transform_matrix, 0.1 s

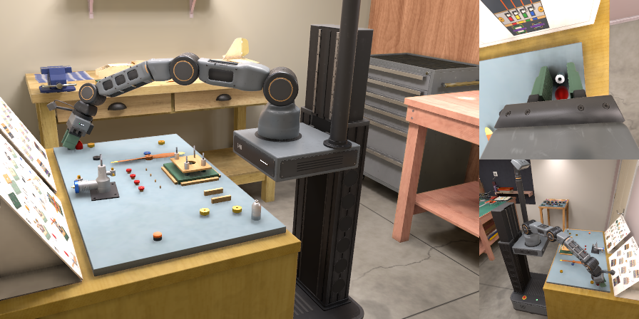R 696 -331 40, 50 0 -87, -1 -100 0, 28. Base. Camera 852 1285 550, -42 -84 -34, -90 44 2
matrix: 0.865 -0.008 0.501 0.696 -0.008 -1.000 -0.002 -0.331 0.501 -0.002 -0.865 0.040; gripper: 0.028
base: 0.000 0.000 0.000

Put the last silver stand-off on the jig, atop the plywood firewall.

matrix: 0.865 -0.008 0.501 0.696 -0.008 -1.000 -0.003 -0.331 0.501 -0.001 -0.866 0.040; gripper: 0.000
base: 0.000 0.000 0.001
